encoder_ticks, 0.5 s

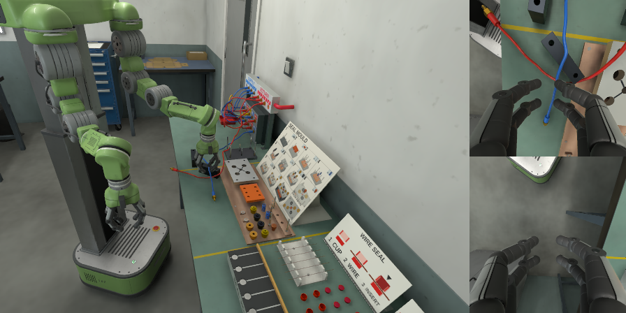R joints 35 -27 89 43 48 -132 -21, 406 -422 122, 0 0 -100, 82 57 0, 27, tips 18 -21 147, 18 21 146, -18 22 146, -18 -21 146. L joints -25 6 61 30 42 -126 -76, 518 4 82, -4 6 -100, 82 58 0, 20, tips 18 18 147, 18 -18 147, -18 -18 147, -18 18 147. Torso joints 744. Base. Camera 837 -938 756, -17 83 -52, 97 24 6
2442,1741,3059,2533,2598,548,1809,27,18,-21,147,18,21,146,-18,22,146,-18,-21,146,1764,2112,2746,2392,2528,618,1186,20,18,18,147,18,-18,147,-18,-18,147,-18,18,147,744,0,0,2048

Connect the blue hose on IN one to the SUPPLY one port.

2442,1739,3061,2534,2599,547,1809,26,18,-22,147,18,22,146,-18,22,147,-18,-22,147,1705,2443,2416,2272,2427,805,1094,19,18,18,147,18,-18,147,-18,-18,147,-18,18,147,744,0,0,2048
